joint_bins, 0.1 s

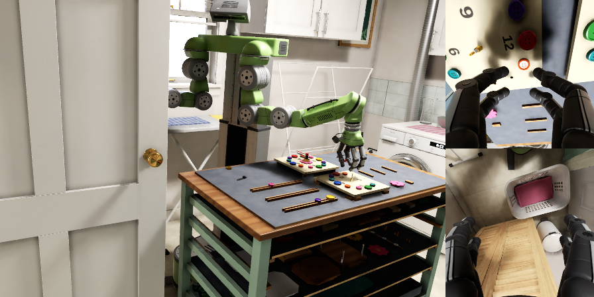R joints 20 -14 96 34 69 -158 -12, 477 -336 81, 0 0 -100, 49 87 0, 126, tips 18 -74 147, 18 74 147, -18 74 147, -18 -74 147. L joints 94 2 81 32 51 -146 26, 16 683 76, -12 6 -99, -43 -90 0, 35, tips 18 27 147, 18 -24 147, -18 -24 146, -18 24 146. Torso joints 691. Base. Camera 1427 1282 522, -71 -65 -27, -69 72 6

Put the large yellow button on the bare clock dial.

127 128 128 128 128 128 128 255 128 128 128 128 128 128 128 128 128 128 128 128 122 136 130 117 129 126 140 103 128 128 128 128 128 128 128 128 128 128 128 128 128 128 128 128
